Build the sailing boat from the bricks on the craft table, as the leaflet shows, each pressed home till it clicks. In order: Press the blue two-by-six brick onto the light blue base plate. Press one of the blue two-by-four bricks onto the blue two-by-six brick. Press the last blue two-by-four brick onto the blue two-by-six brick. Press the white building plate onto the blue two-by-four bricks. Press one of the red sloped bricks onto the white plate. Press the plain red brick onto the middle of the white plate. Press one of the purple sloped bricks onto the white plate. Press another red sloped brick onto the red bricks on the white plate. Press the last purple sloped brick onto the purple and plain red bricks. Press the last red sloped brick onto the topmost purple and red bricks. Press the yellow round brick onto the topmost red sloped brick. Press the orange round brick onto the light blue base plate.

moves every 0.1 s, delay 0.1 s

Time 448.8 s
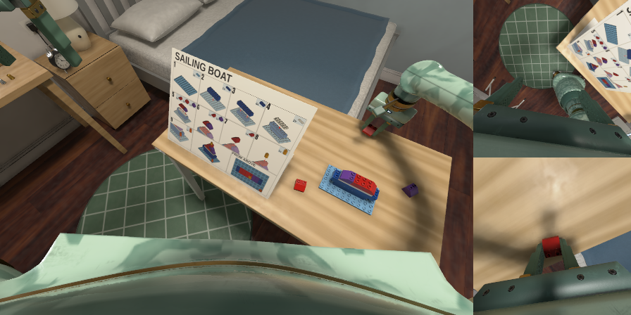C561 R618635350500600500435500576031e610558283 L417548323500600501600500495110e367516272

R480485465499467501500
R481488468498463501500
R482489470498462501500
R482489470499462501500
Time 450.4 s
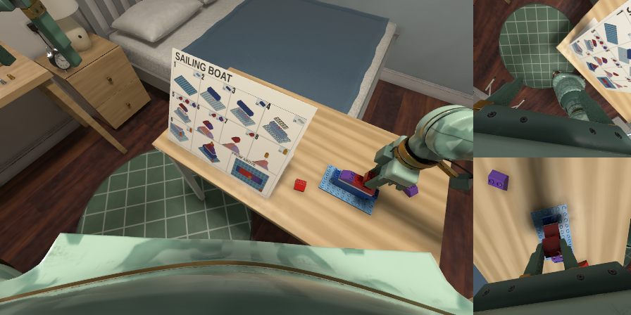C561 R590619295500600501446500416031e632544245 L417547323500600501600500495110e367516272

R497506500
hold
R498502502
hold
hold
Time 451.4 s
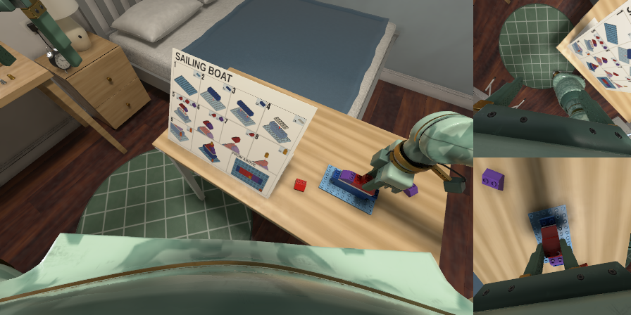C561 R590621295500600501446500416031e632545246 L417548323500600501600500495110e367516272

R498504501
R498503501
hold
hold
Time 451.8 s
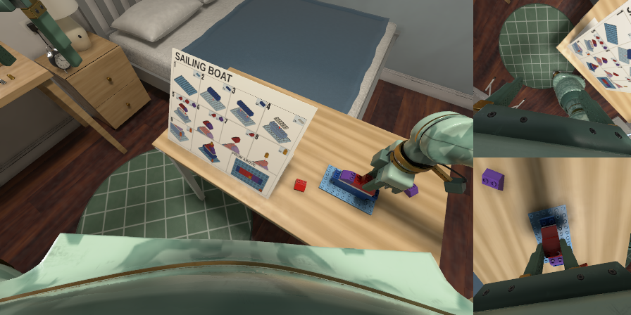C561 R590621295500600500446500416031e632545246 L417547323500600501600500495110e367516272

hold
R498503502499501500511
hold
hold
hold
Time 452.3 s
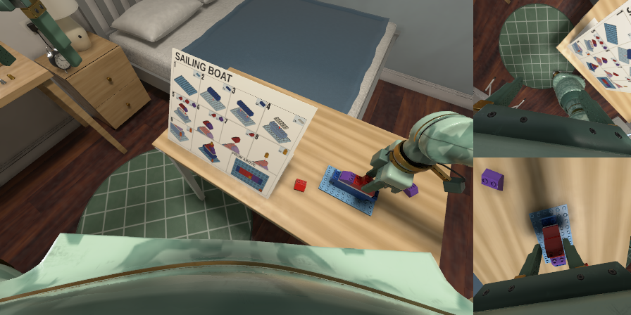C561 R590622295500600500445500416042e632546246 L417547323500600501600500495110e367516272

R498499501
R498492501
R499482501
R503469502500503500500
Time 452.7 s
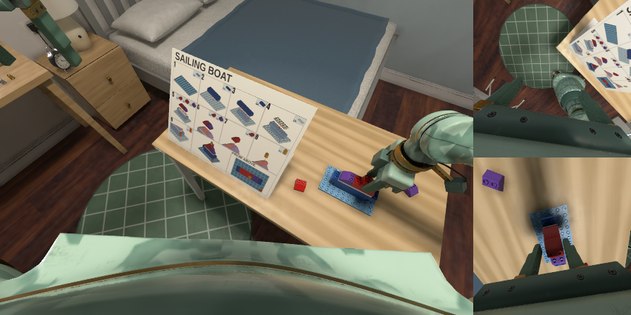C561 R590620295500600500445500416042e632545245 L417547323500600501600500495110e367516272

R509462502500508499503
R522473501499512500500
R536491501499515500500
R546510501499518500500
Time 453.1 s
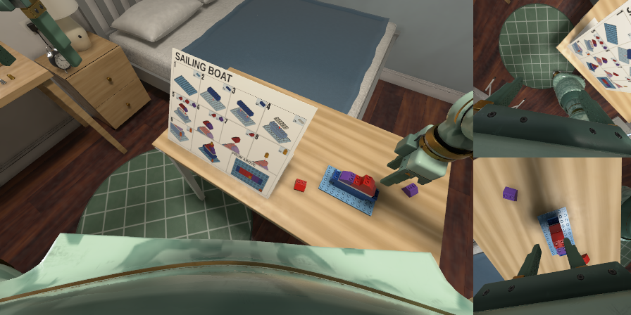C561 R596606295500600501437500422045e634539240 L417548323500600501600500495110e367516272

R549524501499520500500
R549532501499520500500
R546536501500519499500
R540537501500515499500
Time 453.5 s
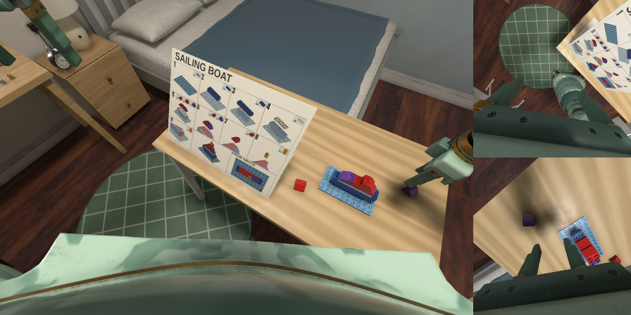C561 R617615295499600499417499444045e634535233 L417547323500600501600500495110e367516272

R531534501500510499500
R519526501500505499500
R508518501
R502511501
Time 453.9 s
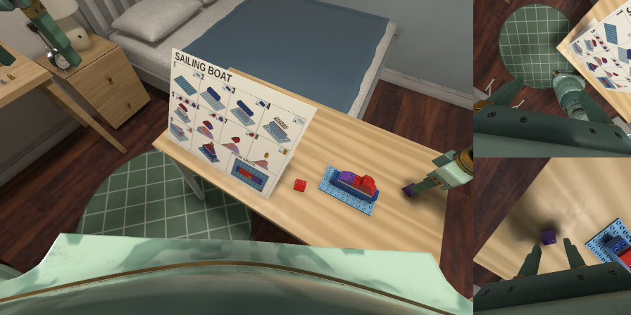C561 R631627295500600499409500458045e634538234 L417547323500600501600500495110e367516272

R498506501500500500500
R497503501
hold
hold
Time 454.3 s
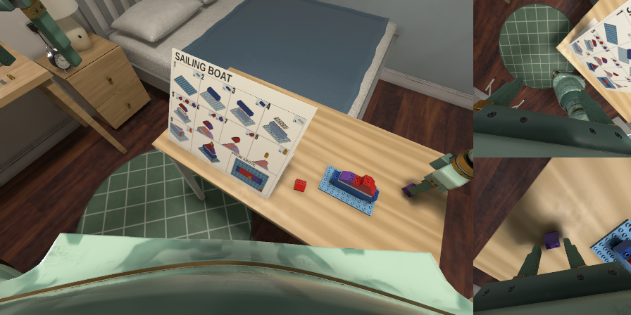C561 R633631295500600500409500458045e634539235 L417547323500600501600500495110e367516272

hold
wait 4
R498506502
R498512502
R498515501
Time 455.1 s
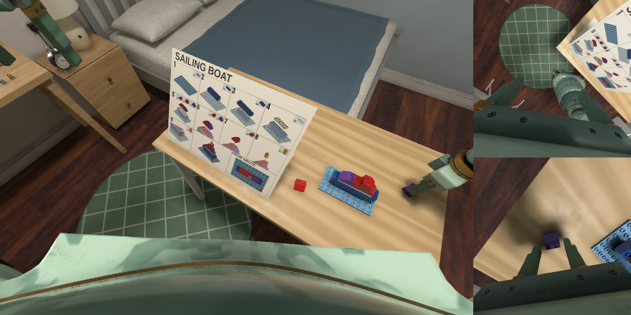C561 R633633295500600500409500458045e634539235 L417547323500600501600500495110e367516272

R498515501
R498511501
R498506501500500500460
R498503500500500500460
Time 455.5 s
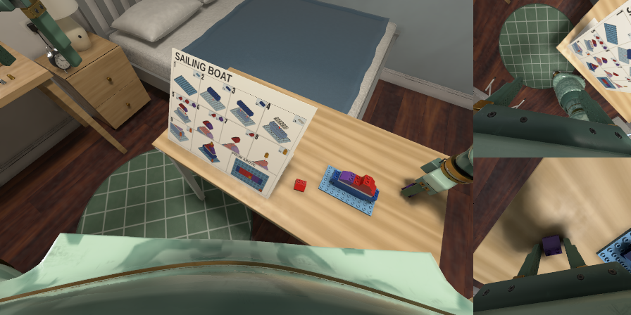C561 R633638295500600500409500458044e633541237 L417547323500600501600500495110e367516272

R497501500500500500469
hold
R497500501
R493493502499498501500
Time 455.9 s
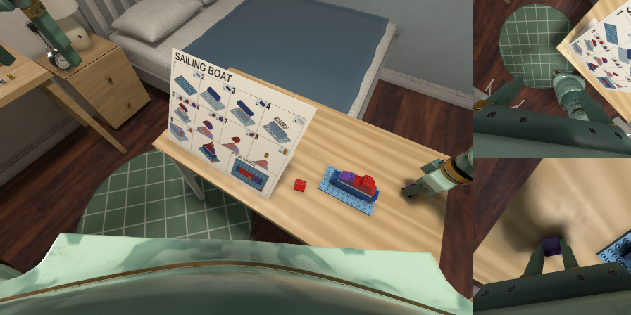C561 R633638295500600500409501458031e633541237 L417547323500600501600500495110e367516272

R488484502499495500500
R481479503500483500500
R476479504500470501500
R477483503499464501500
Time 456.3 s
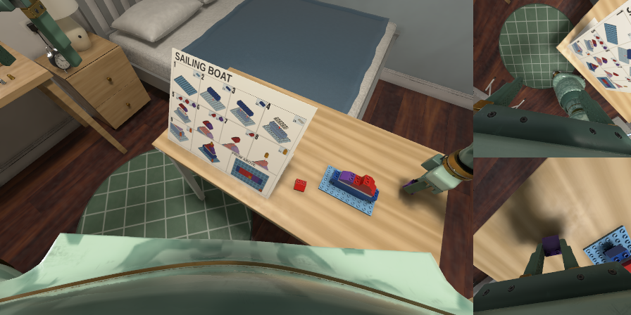C561 R629632295501600501415501447031e634539236 L417547323500600501600500495110e367516272

R480487503499463500500
R482490503499463500500
R483490503499462501500
R483490503499462501500
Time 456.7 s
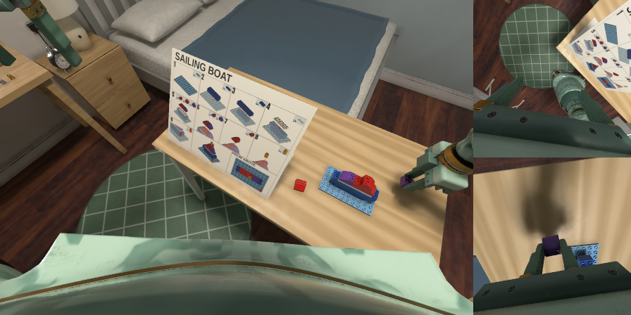C561 R620625296501600500463500407031e634538235 L417547323500600501600500495110e367516272

R483491503500463501500
R483491503500463500500
R483491503500463500500
R483491503499463501500
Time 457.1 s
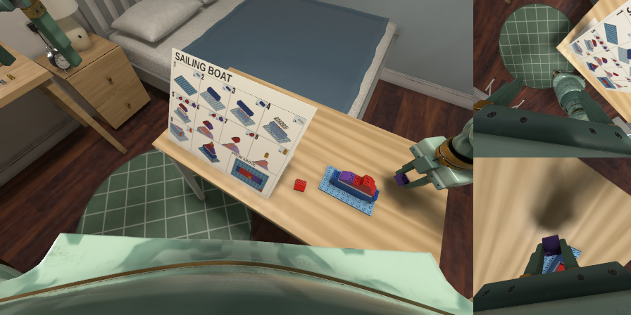C561 R614620297501600501519501402031e634538236 L417547323500600501600500495110e367516272

R483492503499463501500
R482492503499462500500
R482492503500462500500
R482492503500463501500
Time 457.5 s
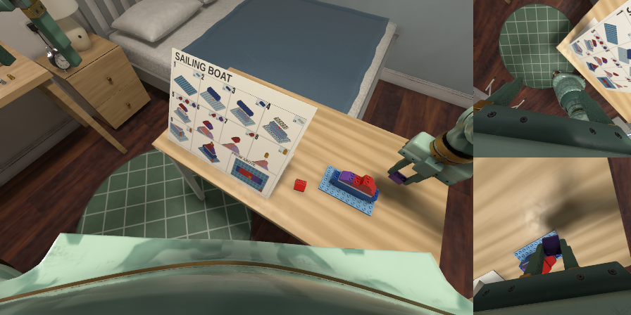C561 R607616297500600500570500428031e633539238 L417547323500600501600500495110e367516272

R482492503499463501500
R481493503499463500500
R481493504499463500500
R481494503499463500500
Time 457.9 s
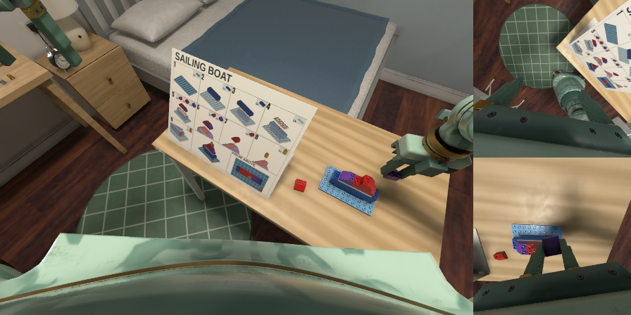C561 R600612298500600501597500478031e633541240 L417547323500600501600500495110e367516272

R481495503499463501500
R481495504500463501500
R480496504500463501500
R479498503499463500500e502492496
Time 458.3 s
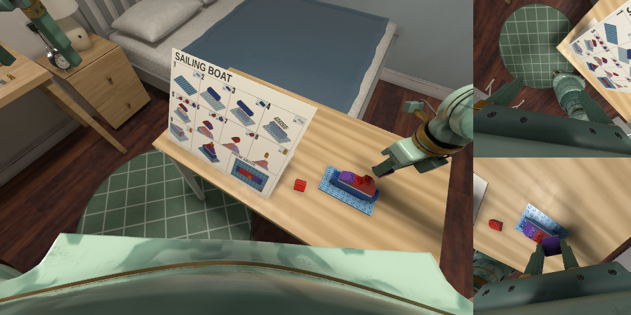C561 R593609299500600501594500534031e632543244 L417547323500600501600500495110e367516272

R479502503499464500500e501495497
R479512503499466501500e501502495
R481522502499470501500e500504496
R487522503500481500500
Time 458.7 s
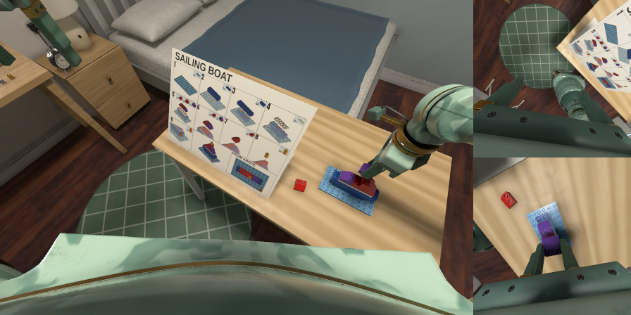C561 R584612299499600500563501577031e631546250 L417547323500600501600500495110e367516272

R494519502500493500500
R497514501500499500500
R498510501
R498506501
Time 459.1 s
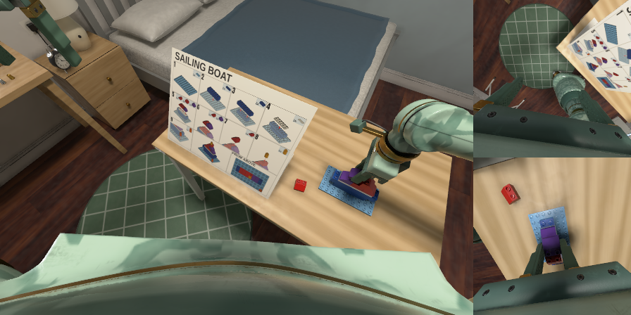C561 R582619300500600500554500584031e629550253 L417547323500600501600500495110e367516272

hold
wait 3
R498502501
R498500501498501500500
R498499500494501499500
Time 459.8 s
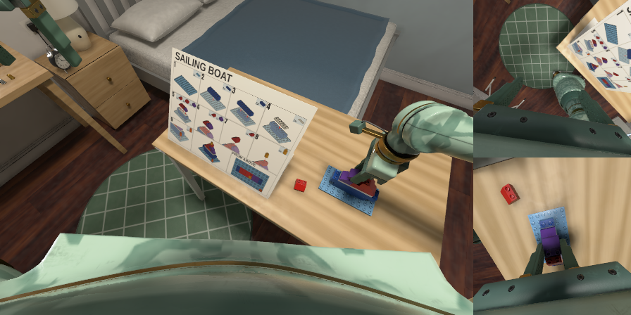C561 R583620300500600501554500584031e630550253 L417547323500600501600500495110e367516272

R499499499491500498500
R500501500493500498500
R499502500
R499502499
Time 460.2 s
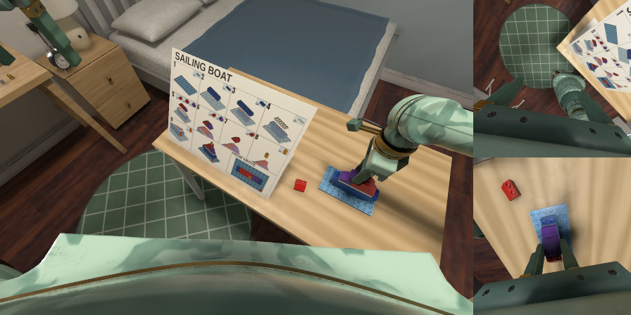C561 R583619299502600491554506584031e628551256 L417547323500600501600500495110e367516272

R498502498502500501500
R498502499505500501500
R498503500507500501500
R498505501505500501500
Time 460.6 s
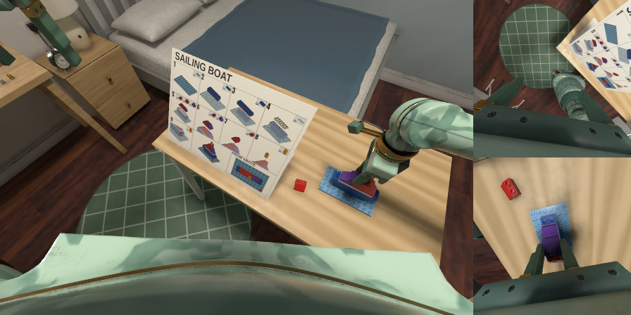C561 R583620298501600494554505584031e629551254 L417547323500600501600500495110e367516272

R498507501502500501500
R498510502
R498510502
R498506502
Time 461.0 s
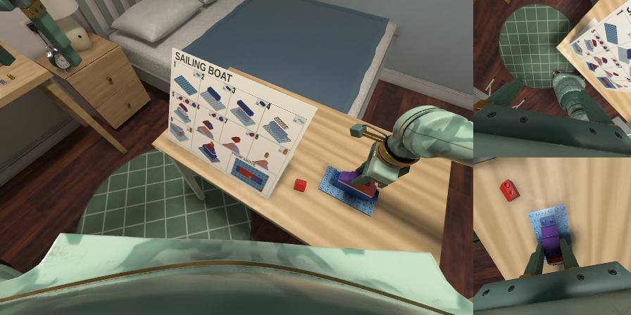C561 R583621298500600501554499584031e630550252 L417547323500600501600500495110e367516272

R498503502
R498502502
hold
hold
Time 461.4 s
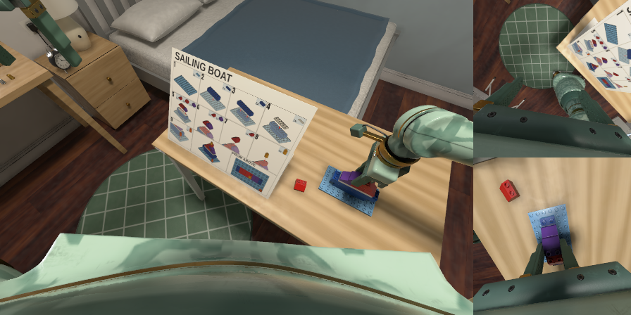C561 R583621298500600501554499584031e630550252 L417547323500600501600500495110e367516272

hold
R498502501499501500511
hold
hold
hold
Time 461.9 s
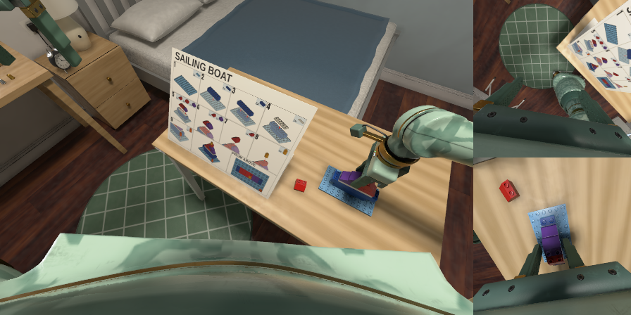C561 R583621298500600500555500584042e630550252 L417547323500600501600500495110e367516272

R497499501
R497490502
R496481502500502500500
R488475502500512500500
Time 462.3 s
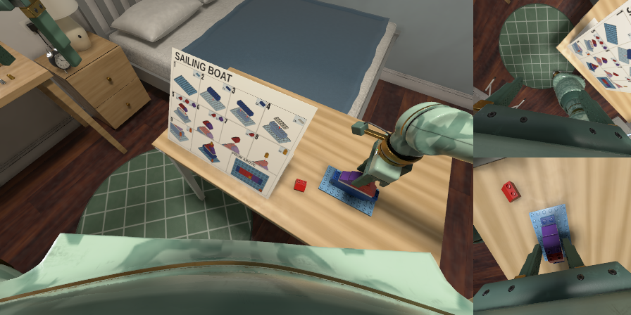C561 R583619298500600500555500584042e630550252 L417547323500600501600500495110e367516272

R478475502499523500503
R470489502499532500500
R466505502499536500500
R466514502499538500500
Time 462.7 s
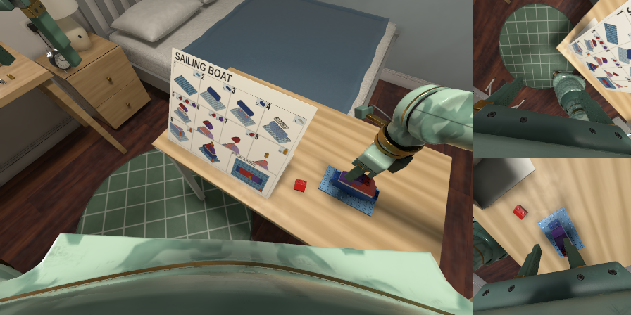C561 R574610298500600500582500557045e628550257 L417547323500600501600500495110e367516272

R467519502500539500500
R469522502500539500500
R470523502500538500500
R470526502500535500500
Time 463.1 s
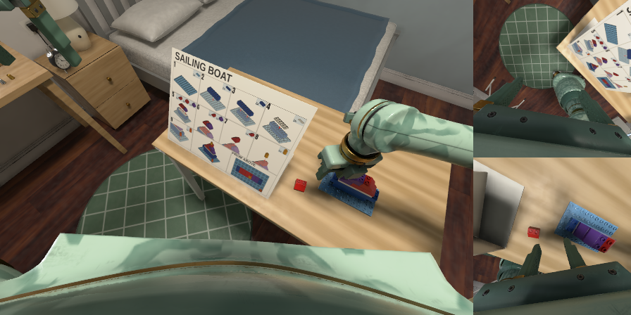C561 R562617298500600500599500510045e621557268 L417547323500600501600500495110e367516272

R471528501500530500500
R479524501500519500500
R488518501
R494512501500501501500
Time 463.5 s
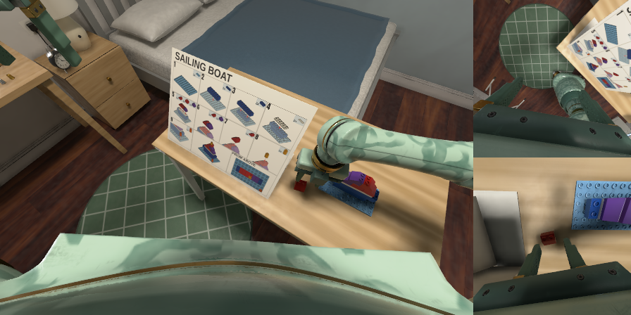C561 R550629298501600500594499467045e613566275 L417547323500600501600500495110e367516272

R497506501
R498503502
hold
hold
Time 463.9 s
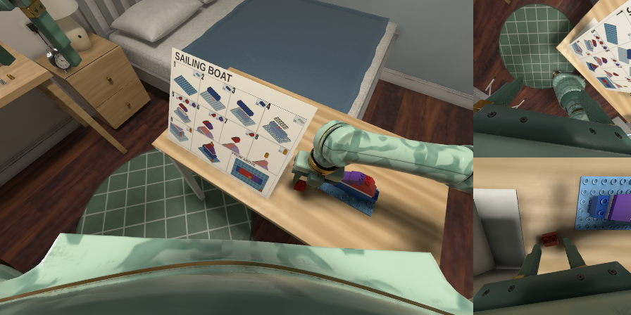C561 R549631299500600500594500467045e612568275 L417547323500600501600500495110e367516272

R499501501
hold
hold
hold
R499501501
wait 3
R498508501
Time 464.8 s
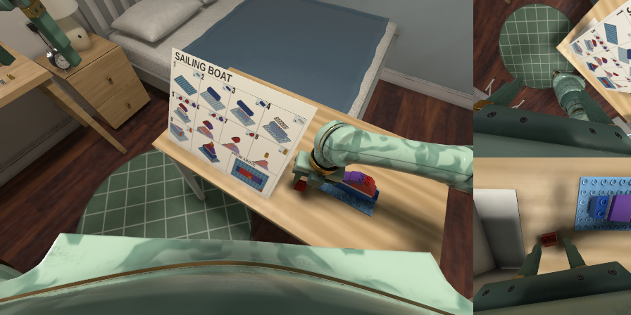C561 R550631299500600500594500467045e612568275 L417547323500600501600500495110e367516272

R498514500
R499516500
R499515501
R499511501
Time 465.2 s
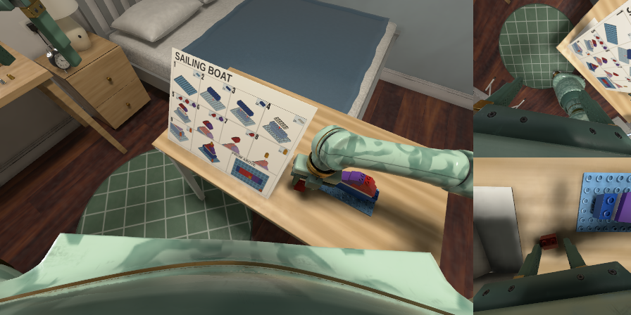C561 R550635298500600500594500467045e612570274 L417547323500600501600500495110e367516272

R498507501500501500460
R498503501500501500460
R499502501500500500469
hold
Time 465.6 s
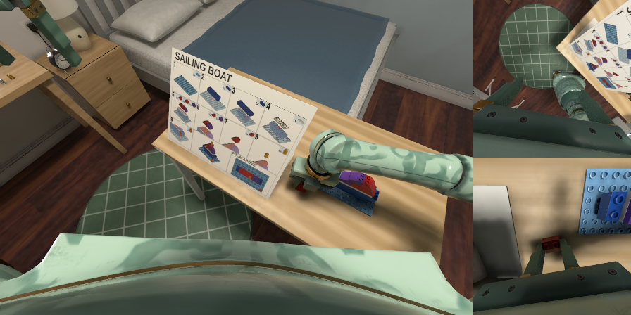C561 R550638298500600500594500467031e611572273 L417547323500600501600500495110e367516272

R499500502
R499492502
R501482501500496500500
R508473500499485500500
R516469500499473500500
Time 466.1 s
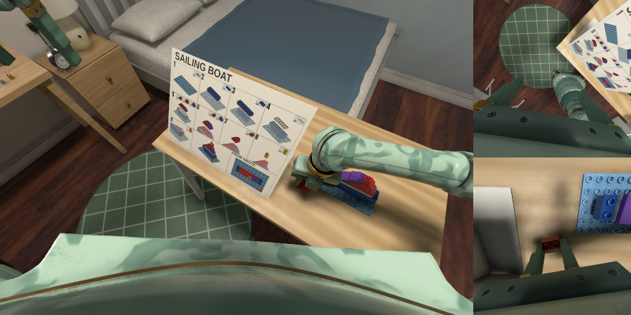C561 R550634298500600501595501469031e613569273 L417547323500600501600500495110e367516272

R522473500499466500500
R525478500499463499500
R527481499500463500500
R528484499500463500500
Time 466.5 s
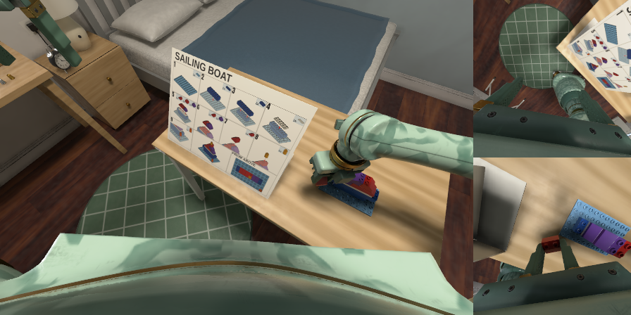C561 R560622298500600500599500517031e620560269 L417547323500600501600500495110e367516272

R529486499499463500500
R530488500499463500500
R532490500500467500500
R533492499500473500500
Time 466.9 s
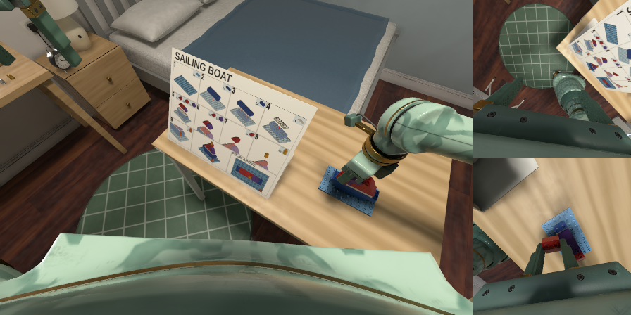C561 R574615297499600500574500567031e628552257 L417547323500600501600500495110e367516272

R525498499499483500500
R515505500
R506508502
R500508502
